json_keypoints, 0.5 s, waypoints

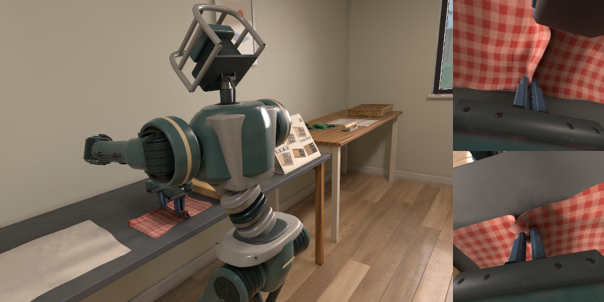R 336 -3 825, 9 0 -100, -1 100 0, 10. L 446 -2 824, -9 1 -100, 0 100 1, 6. Base. Camera -569 630 1336, 68 -69 -25, -73 -68 -8
{"right": {"points": [325.5, -3.8, 944.5, 336.4, -18.4, 825.0, 336.1, 11.8, 825.1]}, "left": {"points": [456.4, -2.5, 943.9, 445.4, 11.1, 824.5, 445.6, -14.6, 824.3]}, "base": [0.0, 0.0, 0.000]}

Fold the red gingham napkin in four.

{"right": {"points": [327.3, -14.2, 1000.9, 337.2, -26.6, 881.2, 337.0, -1.0, 881.3]}, "left": {"points": [456.1, -11.4, 999.6, 445.2, -0.6, 880.1, 445.3, -22.4, 880.1]}}
